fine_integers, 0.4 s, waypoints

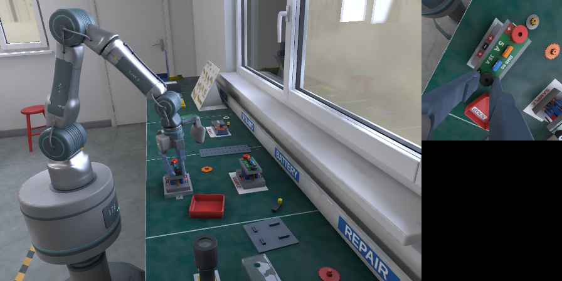R 460 -41 97, 7 2 -100, 84 53 7, 24. Base. Camera 647 -1026 629, -7 92 -39, 100 5 -5
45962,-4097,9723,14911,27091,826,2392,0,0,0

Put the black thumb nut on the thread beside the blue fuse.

45469,-5104,9682,24022,19285,464,1379,10,-21,-2
